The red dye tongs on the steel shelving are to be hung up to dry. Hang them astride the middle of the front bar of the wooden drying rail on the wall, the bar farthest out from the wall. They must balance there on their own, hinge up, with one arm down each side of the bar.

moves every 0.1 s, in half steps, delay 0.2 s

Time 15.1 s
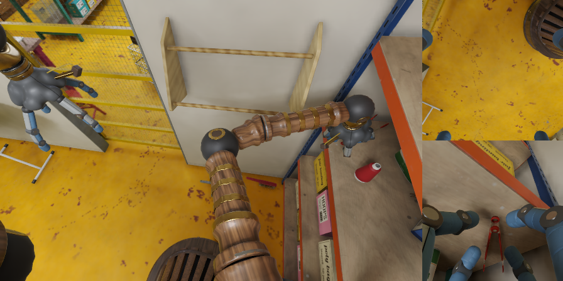C559 R626690360538591518521473594056t500462679i538500679m500538679r462500679e498630321 L382623349500600500592500461195t500610679i610500679m500390679r390500679e300562285

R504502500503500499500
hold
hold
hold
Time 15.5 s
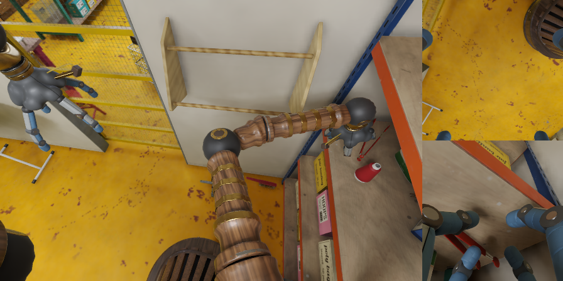C559 R627690361538590521522469593056t500462679i538500679m500538679r462500679e500630321 L382623349500600500592500461195t500610679i610500679m500390679r390500679e300562285

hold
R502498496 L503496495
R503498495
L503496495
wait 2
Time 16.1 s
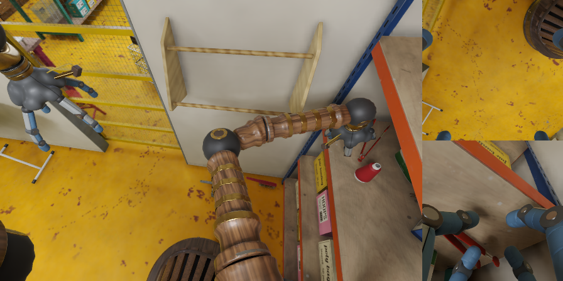C559 R627690361538590521522469593056t500462679i538500679m500538679r462500679e500630321 L382623349500600500592500461195t500610679i610500679m500390679r390500679e300562285

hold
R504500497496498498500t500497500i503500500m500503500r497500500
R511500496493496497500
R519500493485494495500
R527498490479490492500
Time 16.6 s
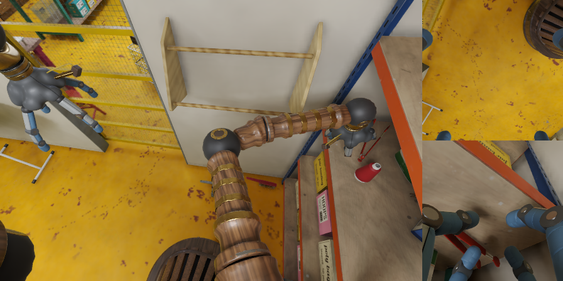C559 R628690361539590520521470593057t500462679i538500679m500538679r462500679e500630321 L382623349500600500592500461195t500610679i610500679m500390679r390500679e300562285

R531498490477488493500
R531500490475488493500
R532500489475488493500
R530500488476488495500
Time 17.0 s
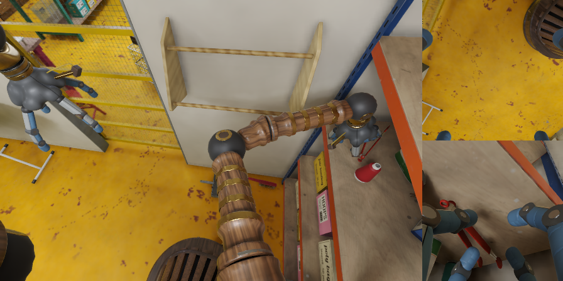C559 R633690359542590510514483598062t500459679i540500679m500540679r460500679e504632321 L382623349500600500592500461195t500610679i610500679m500390679r390500679e300562285

R533500487475488497500
R534504485474488499500
R535510483476488500500
R532512484479488503500
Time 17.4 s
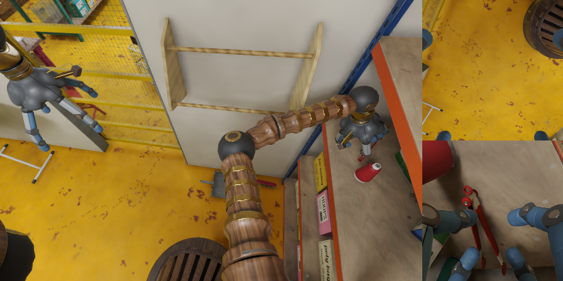C559 R640691357545589496504502600062t500459679i541500679m500541679r460500679e511634321 L382623349500600500592500461195t500610679i610500679m500390679r390500679e300562285

R524510487485492504500
R516506490492496503500
R505502494497498501500
hold
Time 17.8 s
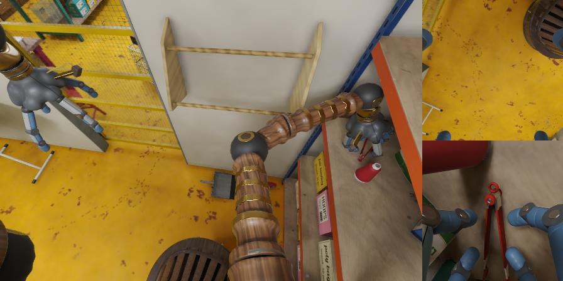C559 R646693353544588485496518598062t500459679i541500679m500541679r460500679e520635321 L382623349500600500592500461195t500610679i610500679m500390679r390500679e300562285

R502498496500500500500
R502500496
hold
R500502496502500505500
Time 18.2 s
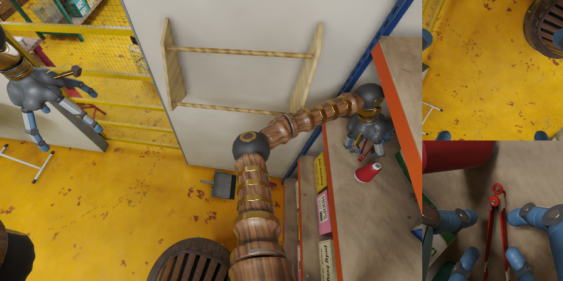C559 R647693353544588484495520598062t500459679i541500679m500541679r460500679e521635321 L382623349500600500592500461195t500610679i610500679m500390679r390500679e300562285

R501504494504502511500
R501506489507502519500e533482505
R500508487509502524500
R501508485510504527500
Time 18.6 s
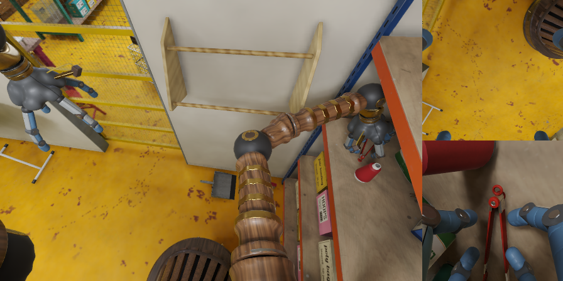C559 R646693353542590485495519598062t500459679i541500679m500541679r460500679e523633321 L382623349500600500592500461195t500610679i610500679m500390679r390500679e300562285

R498510486509504528500
R501510485509502528500
R501510487510502527500
R502508490508500521500
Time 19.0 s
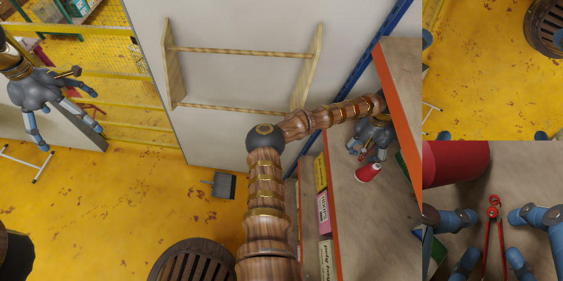C559 R645696350522597490494512599062t500459679i541500679m500541679r460500679e531627323 L382623349500600500592500461195t500610679i610500679m500390679r390500679e300562285

R502506492504500515500
R501502494503500508500
hold
hold
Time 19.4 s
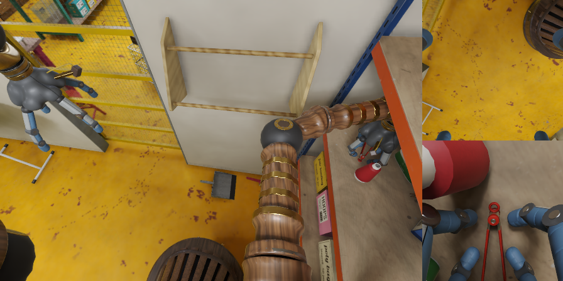C559 R645698349507600495493506600062t500459679i540500679m500540679r460500679e541622322 L382623349500600500592500461195t500610679i610500679m500390679r390500679e300562285

hold
Rt500505500i495500500m500495500r505500500
hold
Rt500505500m500495500r505500500
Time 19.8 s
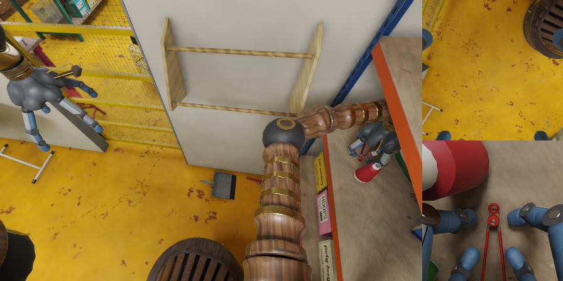C559 R645698348506600496493505600062t500459679i540500679m500540679r460500679e541622322 L382623349500600500592500461195t500610679i610500679m500390679r390500679e300562285

Rt500505500i495500500m500495500r505500500
R501500498t500505500i495500500m500495500r505500500
Rt500505500i495500500m500495500r505500500
Rt500505500i495500500m500499500r506500500
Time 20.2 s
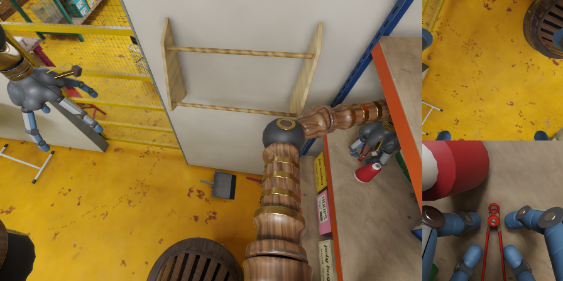C559 R645698348506600496493505600049t500466679i534500679m500535679r466500679e541622322 L382623349500600500592500461195t500610679i610500679m500390679r390500679e300562285

Rt500505500i495500500r506500500
Rt500505500i495500500r506500500
Rt500505500i495500500r501500499
Rt500505500i495500500
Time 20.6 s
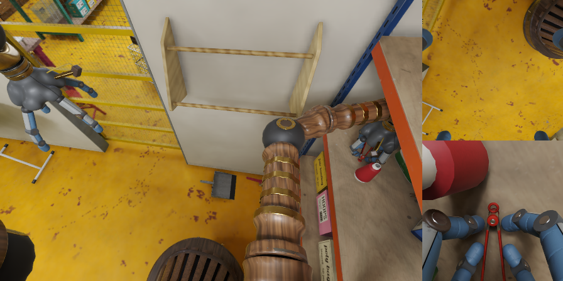C559 R645698349506600496493505600041t500472679i529500679m500533679r471500680e541622322 L382623349500600500592500461195t500610679i610500679m500390679r390500679e300562285

Rt500505500i499500500
Rt500505500
Rt500502499i495500498m500495498r505500498
Rt500504497i490499496m500490496r509500497
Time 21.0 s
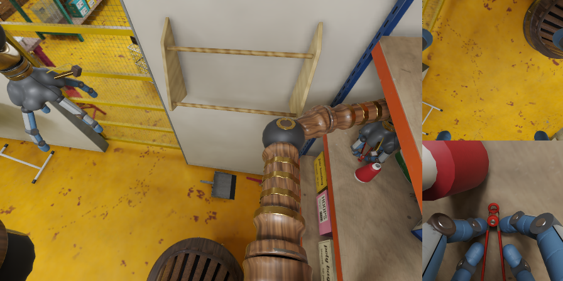C559 R645698348506600496493505600037t500478680i526500679m500534679r471500679e541622322 L382623349500600500592500461195t500610679i610500679m500390679r390500679e300562285

Rt500506496i487499494m500487495r511500495
hold
Rm500490496r509501496
hold
Rt500506497
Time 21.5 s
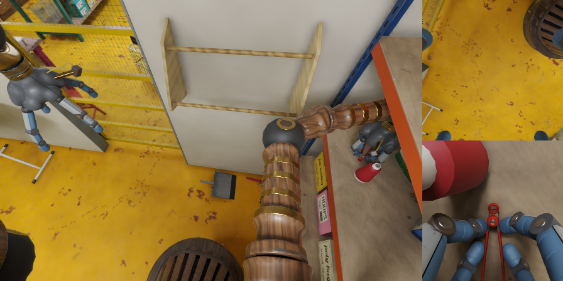C559 R645698349506600495493505600033t500478678i524500679m500531678r473499678e541622322 L382623349500600500592500461195t500610679i610500679m500390679r390500679e300562285

hold
R502498496498500499500t500507496i488499494r509501496
R500496496495498496500
R498494495494492490500
R498492495489488486500
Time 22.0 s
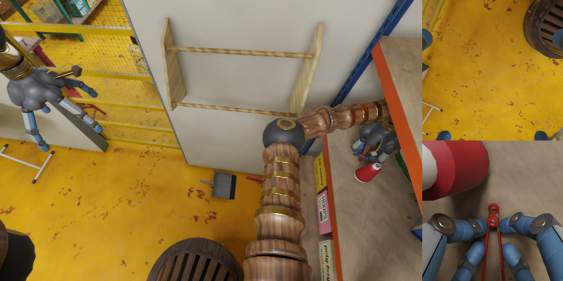C559 R645698348506600495493505600032t500479678i524501679m501530678r474500678e541622322 L382623349500600500592500461195t500610679i610500679m500390679r390500679e300562285

R497490496486486482500
R496490494484486482500
R494490493484484482500i488496495r510501496
R494488493485484480500
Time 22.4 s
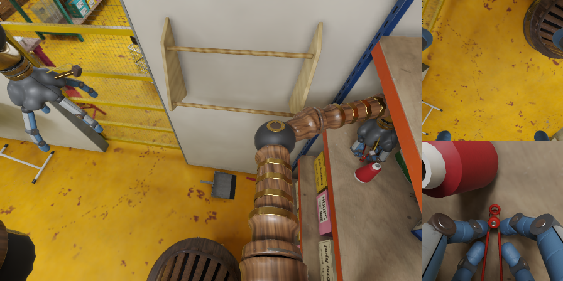C559 R645697347516598488487514598029t500480677i523502678m501528677r474500678e535625323 L382623349500600500592500461195t500610679i610500679m500390679r390500679e300562285

R494486493487484481500
R492484494487482481500i489495495m499495498
R493482492487482481500
R491482491487482481500
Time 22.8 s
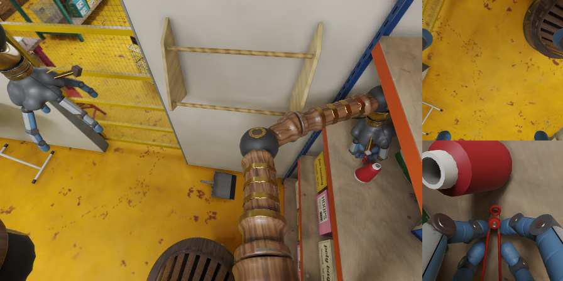C559 R644694346531593481478527594027t500480677i523502678m501527677r474500678e525632322 L382623349500600500592500461195t500610679i610500679m500390679r390500679e300562285

R489482490489482481500
R489480490491482482500
R489482490492486485500i489495494m496495497r507500496e466538482
R493488492494490490500
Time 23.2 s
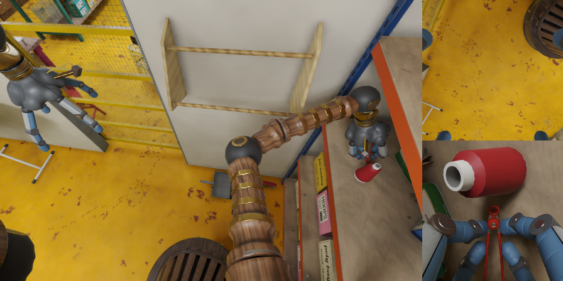C559 R642690345547585478470539587028t500480677i523501678m502528677r476500677e514639319 L382623349500600500592500461195t500610679i610500679m500390679r390500679e300562285

R496494494496494494500
hold
R502498496
Rt501505498i489494495m495496499
